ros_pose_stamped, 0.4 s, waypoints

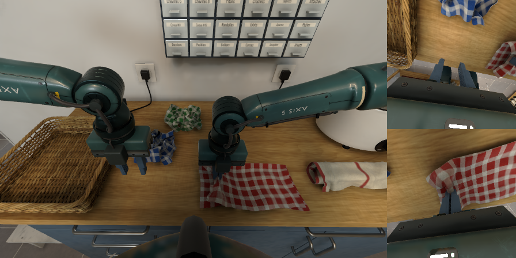R 371 -66 955, 1 0 -100, 0 -100 0, 2. L 343 145 1022, 0 0 -100, 0 -100 0, 35. Base. Head 0 42. Camera 113 0 1359, 74 0 -67, 0 -100 0
right_pose: {position: {x: 0.3709, y: -0.0663, z: 0.9548}, orientation: {x: -1.000, y: 0.002, z: -0.005, w: 0.002}}
right_gripper: {position: 0.0018}
left_pose: {position: {x: 0.3427, y: 0.1449, z: 1.0220}, orientation: {x: -1.000, y: -0.002, z: 0.001, w: 0.001}}
left_gripper: {position: 0.0350}
base: {forward: 0.0000, left: 0.0000, turn_left: 0.000}
head: {pan: 0.001, tilt: 0.733}

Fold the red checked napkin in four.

right_pose: {position: {x: 0.3710, y: -0.0654, z: 0.9481}, orientation: {x: -1.000, y: 0.002, z: -0.004, w: 0.002}}
right_gripper: {position: 0.0000}
left_pose: {position: {x: 0.3428, y: 0.1448, z: 1.0218}, orientation: {x: -1.000, y: -0.002, z: 0.001, w: 0.001}}
base: {forward: 0.0000, left: 0.0001, turn_left: 0.000}
